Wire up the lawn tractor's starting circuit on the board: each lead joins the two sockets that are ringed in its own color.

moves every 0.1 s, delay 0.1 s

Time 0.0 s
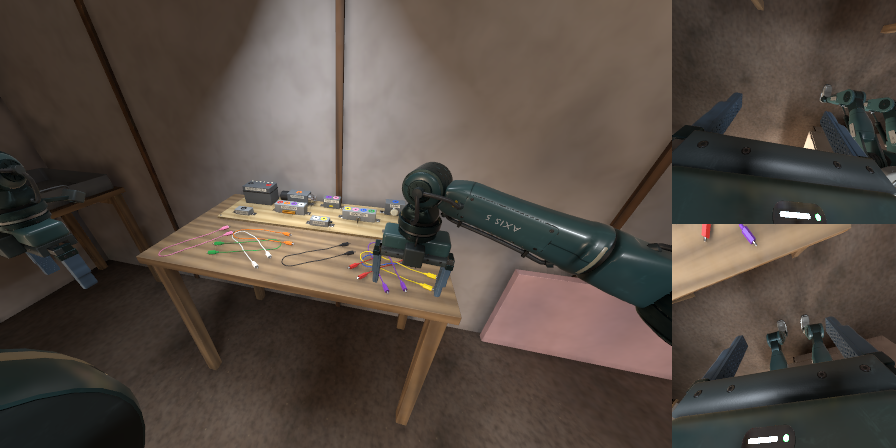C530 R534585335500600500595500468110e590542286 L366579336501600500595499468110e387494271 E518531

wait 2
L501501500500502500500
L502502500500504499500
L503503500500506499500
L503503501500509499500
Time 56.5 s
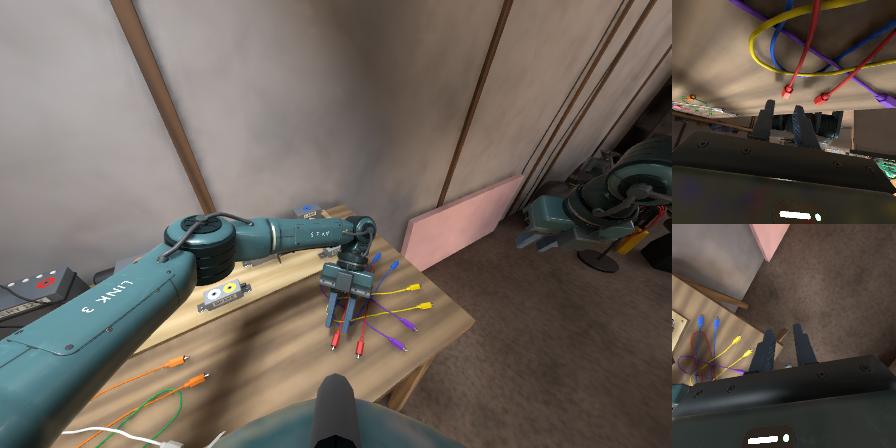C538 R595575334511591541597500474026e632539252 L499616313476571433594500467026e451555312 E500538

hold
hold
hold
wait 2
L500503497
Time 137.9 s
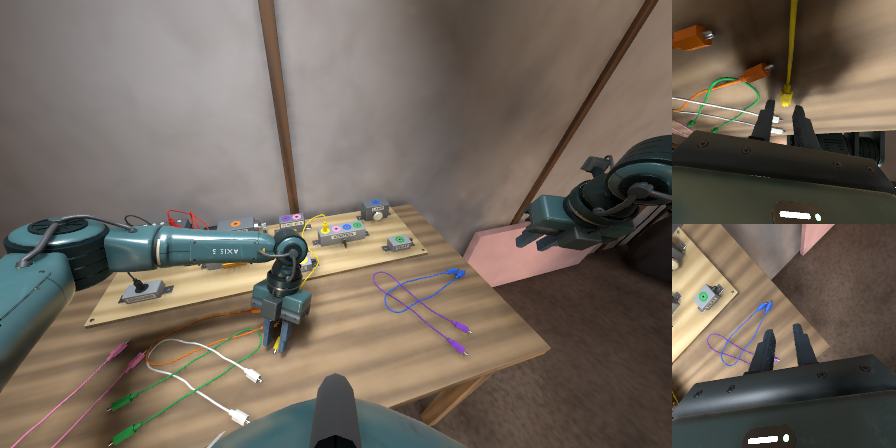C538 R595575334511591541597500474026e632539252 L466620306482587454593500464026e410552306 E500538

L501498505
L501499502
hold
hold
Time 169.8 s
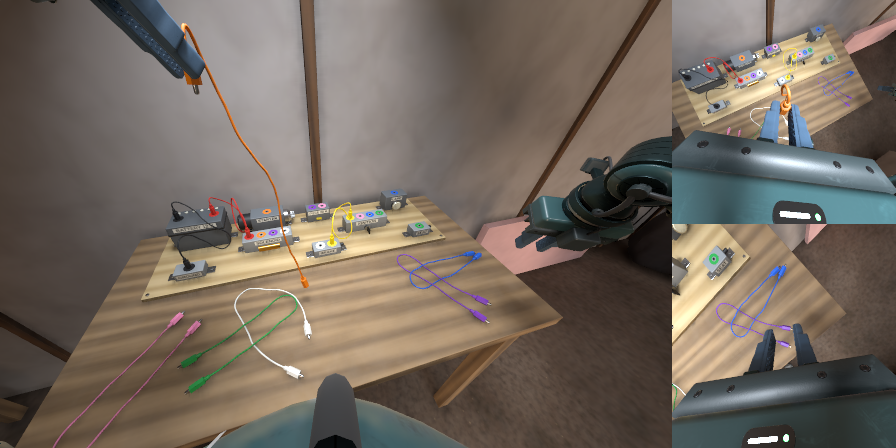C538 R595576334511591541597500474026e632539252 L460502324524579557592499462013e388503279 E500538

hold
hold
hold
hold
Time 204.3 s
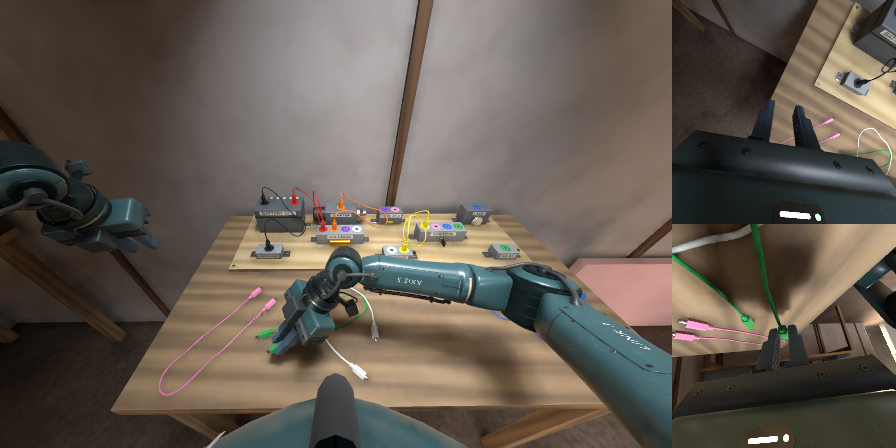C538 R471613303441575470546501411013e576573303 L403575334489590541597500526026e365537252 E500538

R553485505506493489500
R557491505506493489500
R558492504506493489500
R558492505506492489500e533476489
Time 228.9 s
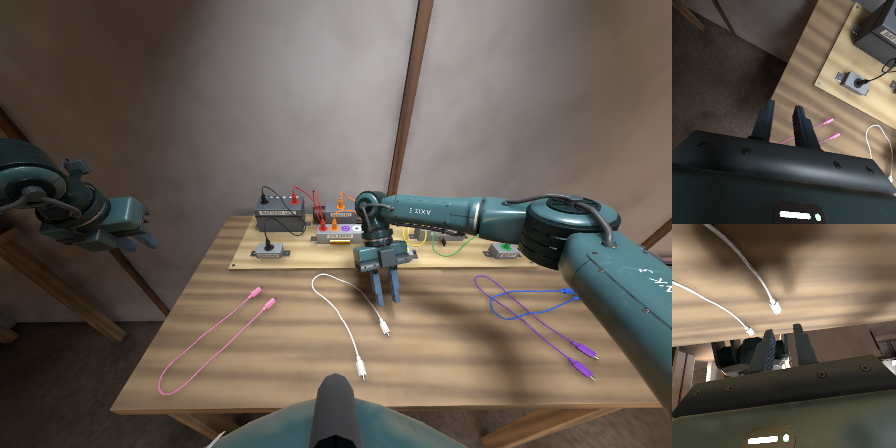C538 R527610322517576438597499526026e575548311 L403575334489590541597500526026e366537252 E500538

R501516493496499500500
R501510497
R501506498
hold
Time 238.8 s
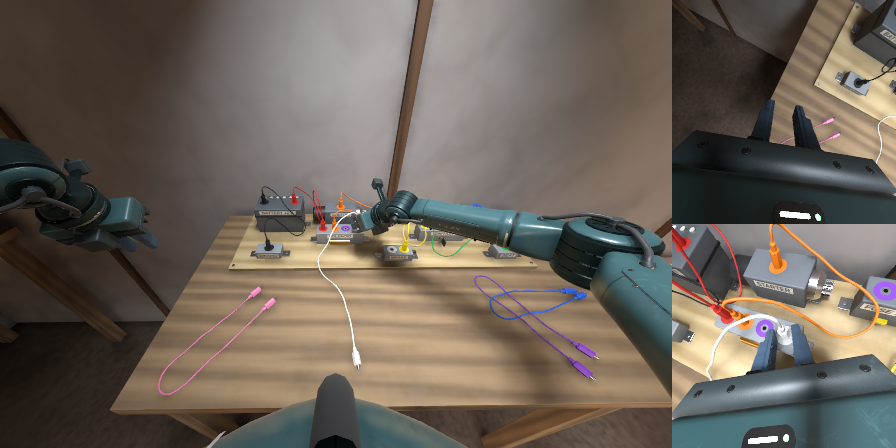C538 R516608391462570560586502552021e588552306 L403575334489590541597500526026e365537252 E500538

R505487493499501499500
R509479486496502497500
R510477480491503495500
R510481475486504492505
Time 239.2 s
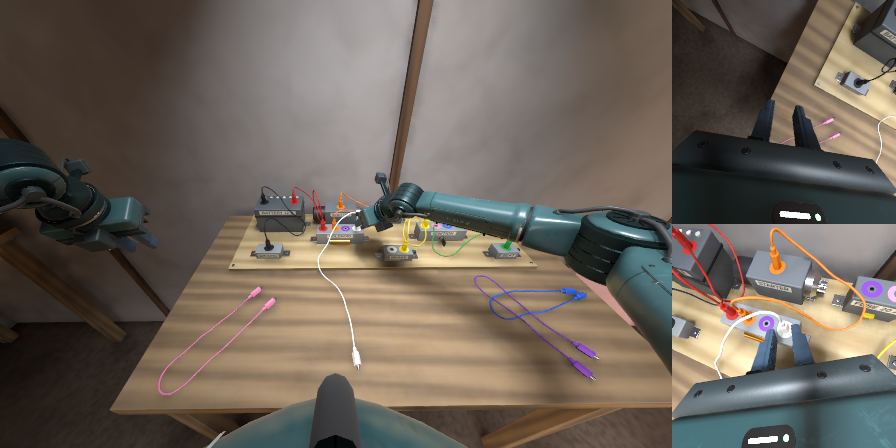C538 R518602387465574558587501550021e591549305 L403575334489590541597500526026e365537252 E500538

R506489470484504491500
R501496466483504492500
R498503464483505492500
R495507463483505492500
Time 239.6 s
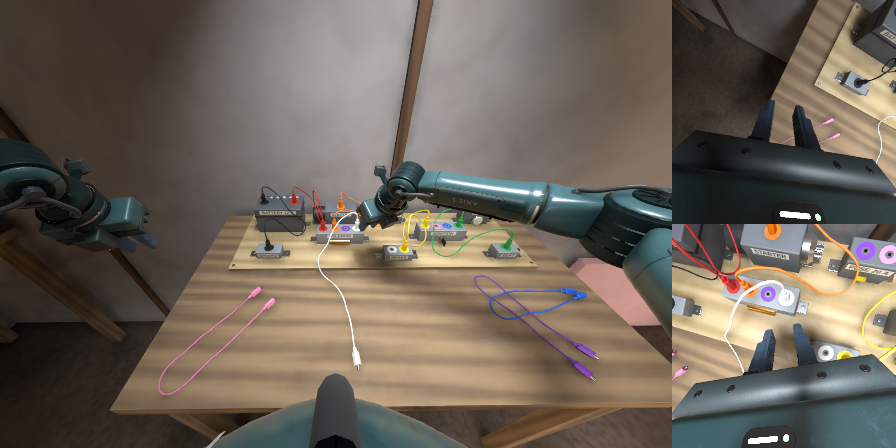C538 R520597376476587544589502545026e592541306 L403575334489590541597500526026e365537252 E500538

R494509463484504492500
R494508464484504493500
R494508463483505493500
R494508463483505493500
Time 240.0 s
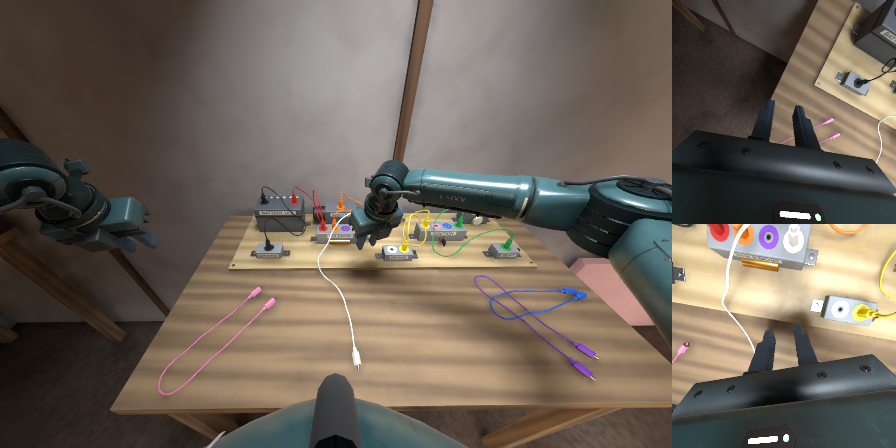C538 R518601359490597520593502538026e587539308 L403575334489590541597500526026e365537252 E500538

R494507463483504493500
R494507463483504494500
R494507463483504494500
R493506463482505494500
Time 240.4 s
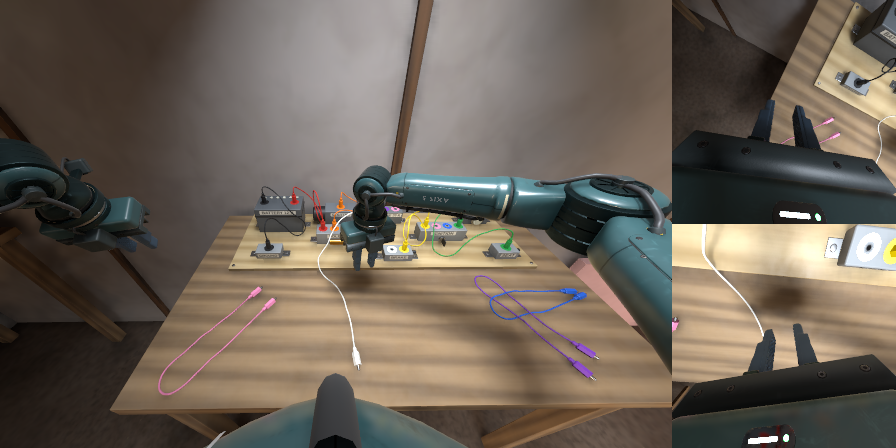C538 R515604343500600496595501531026e582539310 L403575334489590541597500526026e365537252 E500538

R493505464482505495500
R493505464483504495500
R494505463483504495500e491506502
R493505463483504496500
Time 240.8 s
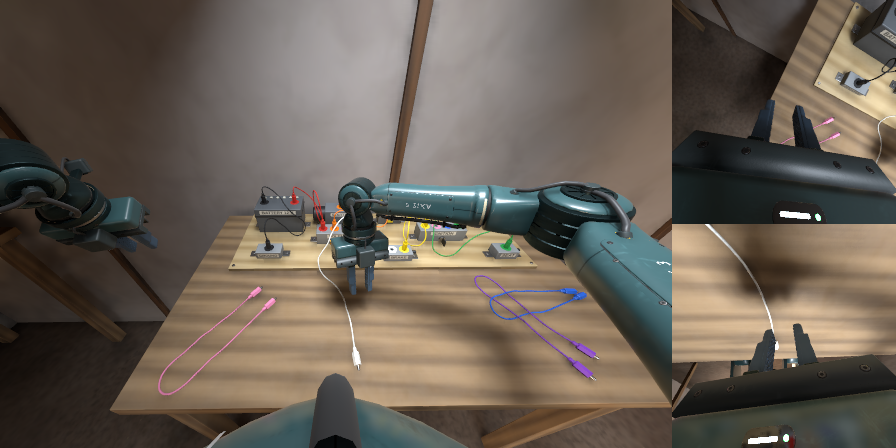C538 R513606327507595470597500525026e576543311 L403575334489590541597500526026e365537252 E500538

R493504464483504496500
R493506464482505496500
R494511466482505496500
R496514471483504497500
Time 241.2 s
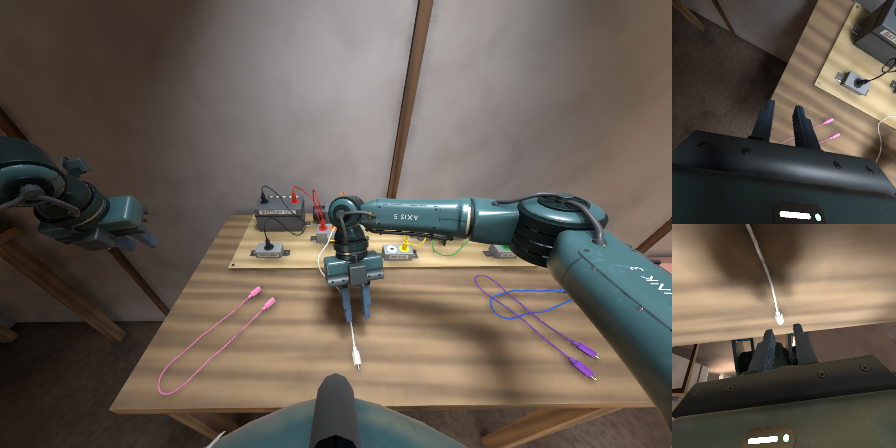C538 R510607313510586450598500519026e573547312 L403574334489590541597500526026e365537252 E500538

R498516480486503498500
R500516488490503499500
R500514493494501499500
R501511496
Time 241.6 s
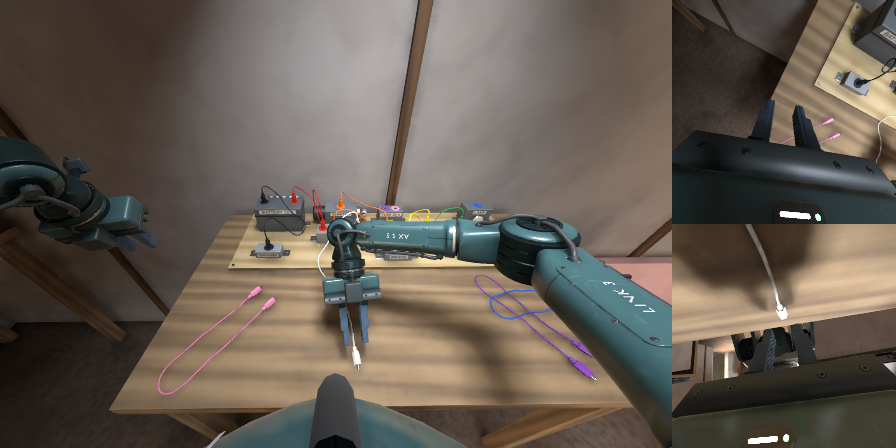C538 R509614304509573432599500514026e570555311 L403574334489590541597500526026e365537252 E500538

R501508498
R501505499
hold
hold
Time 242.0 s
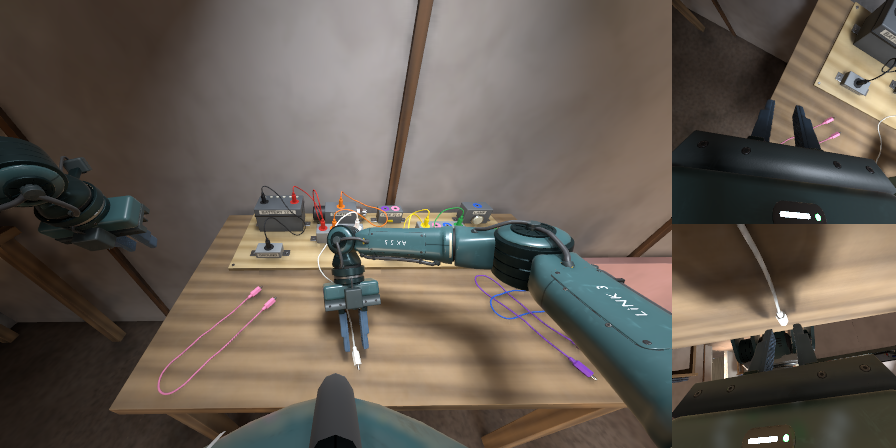C538 R509617303510572431599500514026e570558311 L403574334489590541597500526026e365537252 E500538

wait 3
R500502498499500500500
R500505496
R500508495499500500500
R501509496499499500500
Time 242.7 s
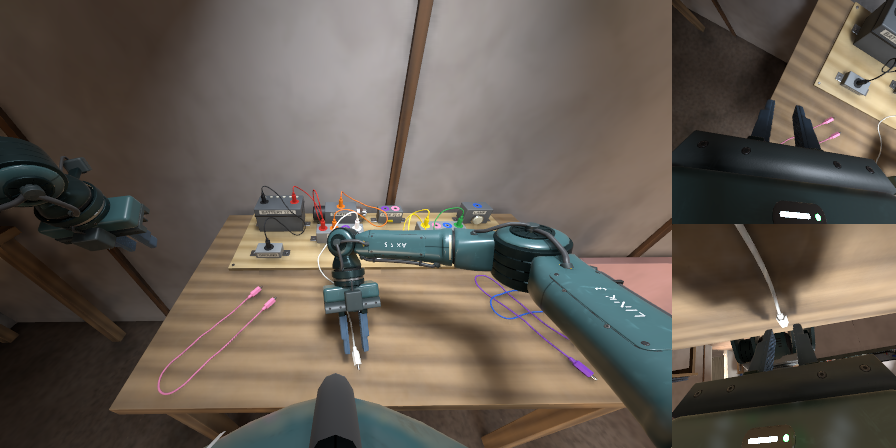C538 R509619302510571430599500514026e570558311 L403574334489590541597500526026e365537252 E500538

R501509498
R500509500
R499507500
R500505500
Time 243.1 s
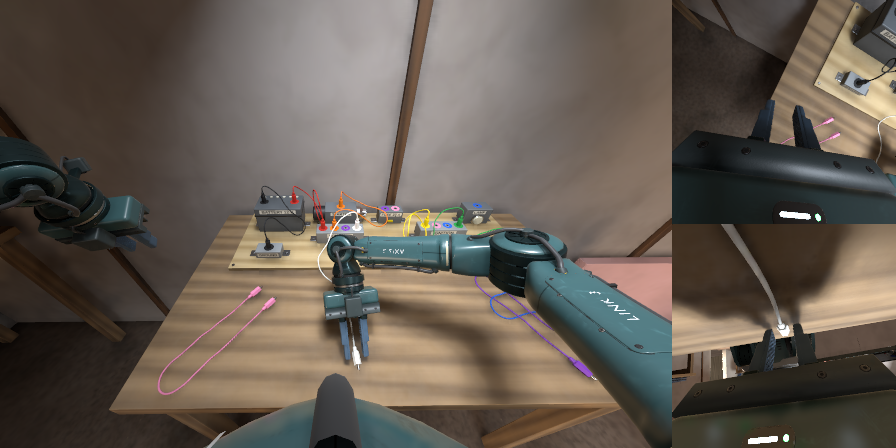C538 R509622301511570430599500515026e569560310 L403574334489590541597500526026e365537252 E500538

R500502500
hold
R500500500500500500474
hold
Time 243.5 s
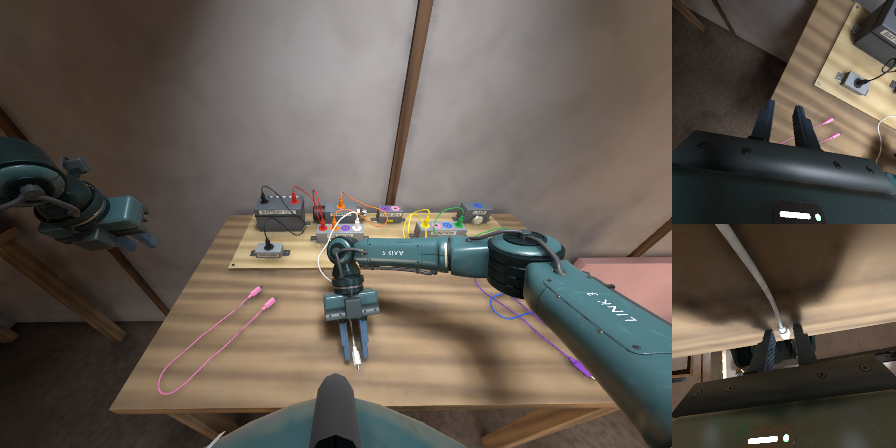C538 R509623301511570430599500515026e569561310 L403574334489590541597500526026e365537252 E500538

hold
hold
hold
hold
R501489502502500500500
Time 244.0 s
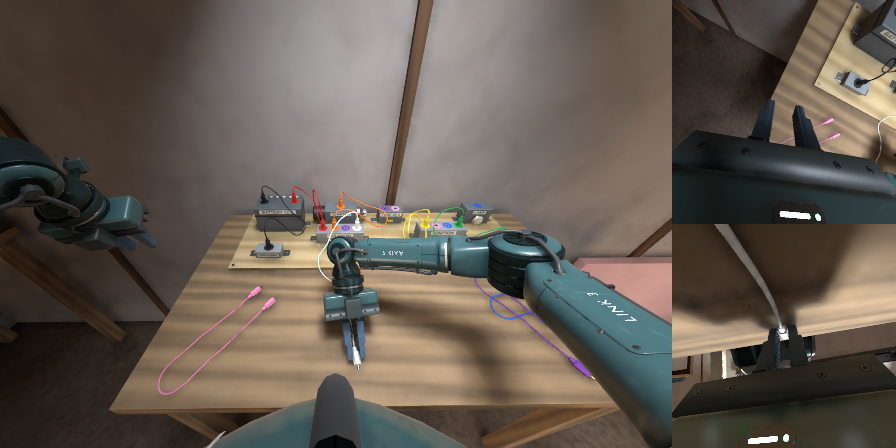C538 R509623301511570430599500515013e569561310 L403574334489590541597500526026e365537252 E500538

R503477506505500501500
R505471511511499502500e515473503
R506471515516499503500
R509476522518499503500
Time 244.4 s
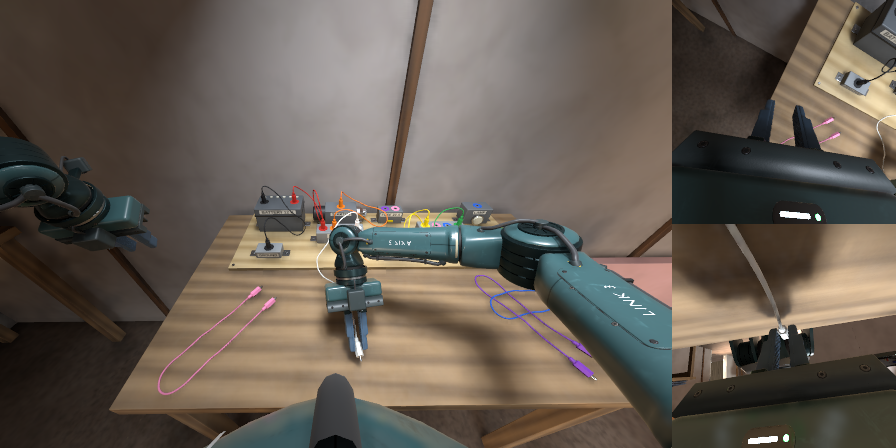C538 R511616303510576436599500515013e572555311 L403574334489590541597500526026e365537252 E500538

R512482528518499503500
R513487533518498503500
R514490535519498503500
R514491536519499504500
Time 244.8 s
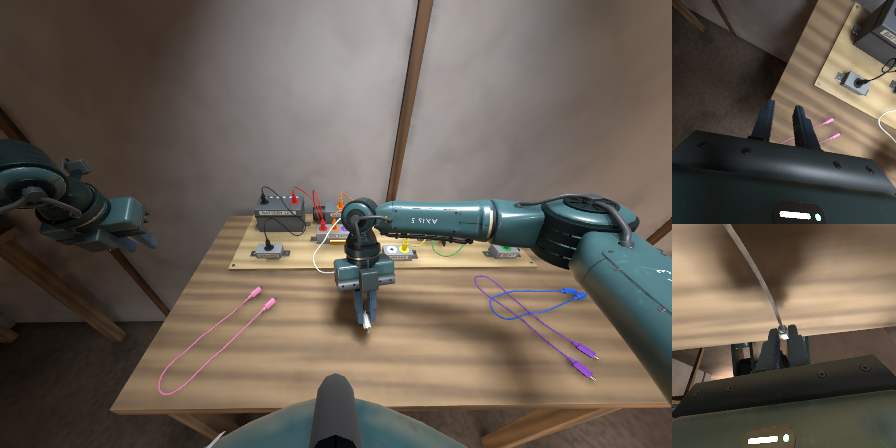C538 R515608315507591459598500517013e580545310 L403575334489590541597500526026e365537252 E500538

R515492536519499504500
R515492536519498504500
R514491535519498503500
R514490536519499504500
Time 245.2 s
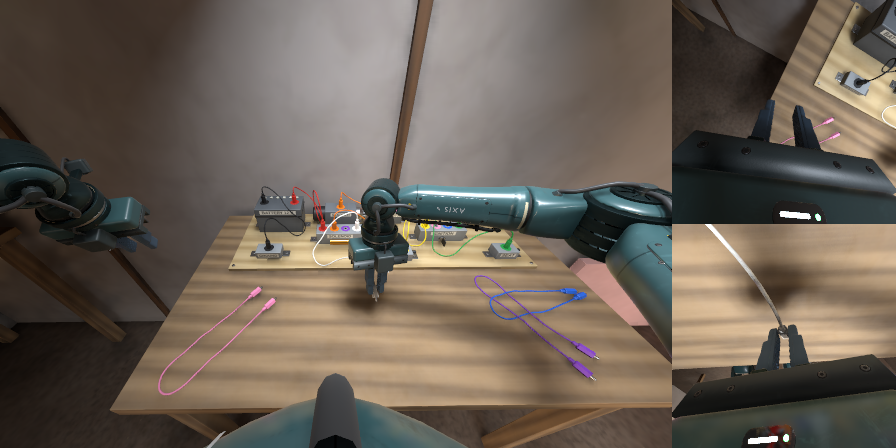C538 R521605328503598483598501519013e588540307 L403575334489590541597500526026e365537252 E500538

R514490536519499504500e519492490
R514490536519499504500e518493490
R514489536519499504500e518495489
R514489535519499504500e517497489
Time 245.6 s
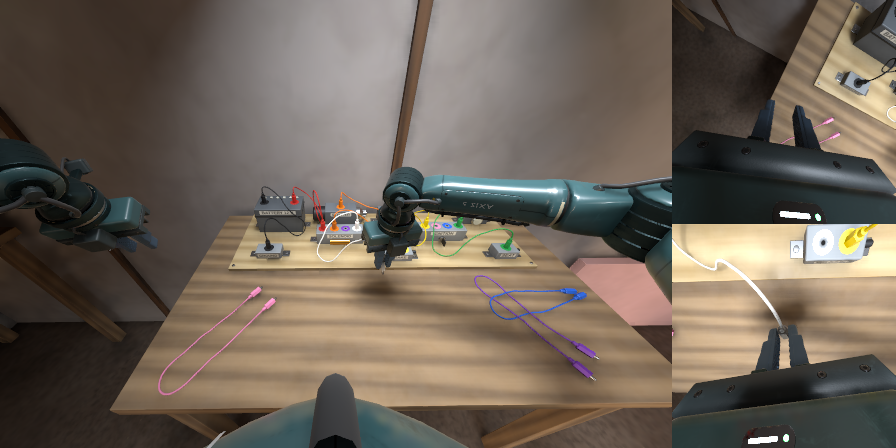C538 R527600346496599514598500522013e596537303 L403575334489590542597500526026e365537252 E500538

R514490535519498504500
R514490536519498505500
R515494534519499505500
R515504529519499505500
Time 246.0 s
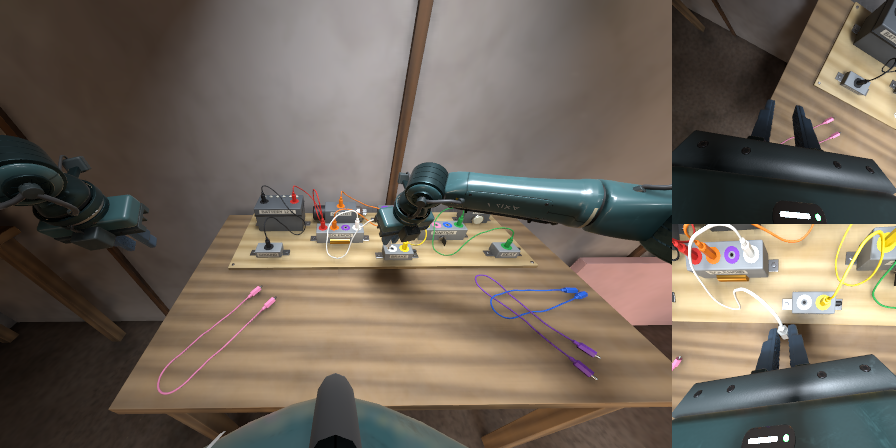C538 R533595361489591541597501524013e602536299 L403574334489590541597500526026e365537252 E500538

R514515523519499504500
R511521514516499504500
R507520506512499503500
R504516502507499502500
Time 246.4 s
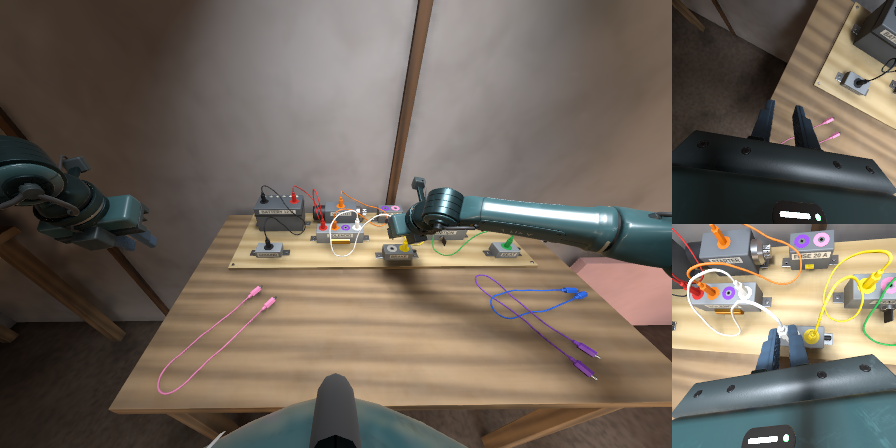C538 R539599371483576562597500525013e608543294 L403574334489590541597500526026e365537252 E500538

R503513501504499501500
R502509501
R502505501
R501502501
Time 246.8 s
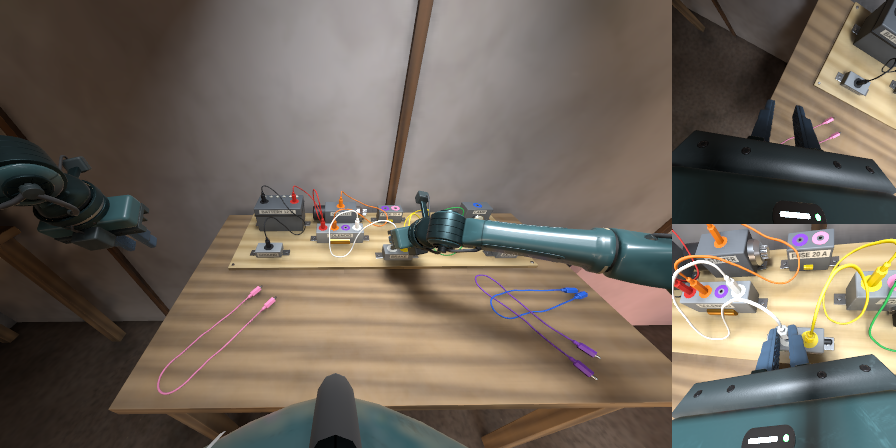C538 R540605371481571568596500527013e610547292 L403574334489590541597500526026e365537252 E500538

hold
hold
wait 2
R499501500
R499503500498500500500
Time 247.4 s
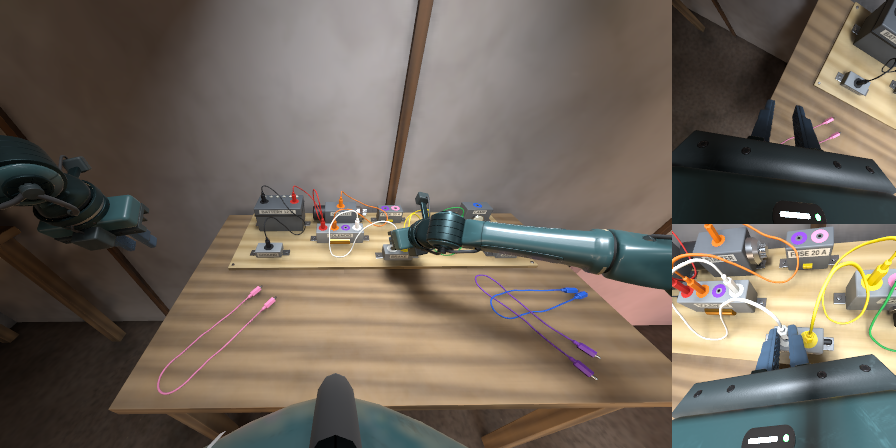C538 R541606372481571568596500527013e610547292 L403574334489590541597500526026e365537252 E500538

R499505500
R499504500
R499504499
R500504500
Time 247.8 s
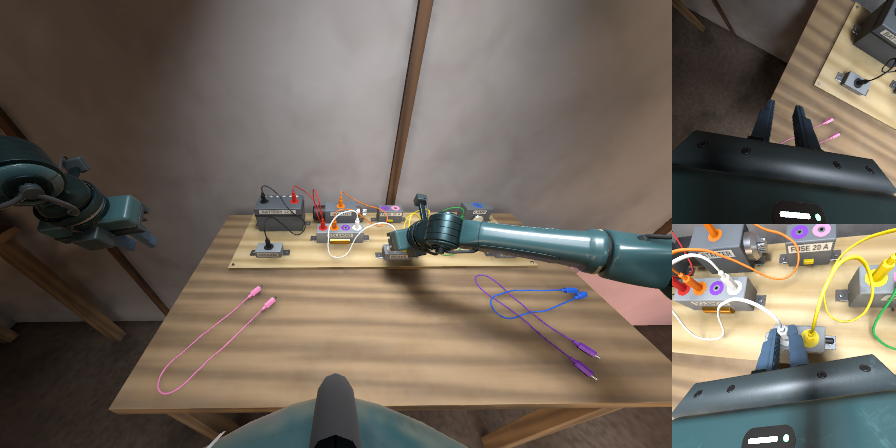C538 R540607372481572566596501527013e609548292 L403574334489590541597500526026e365537252 E500538

R500504500
R500505500
R500506500
R500507499
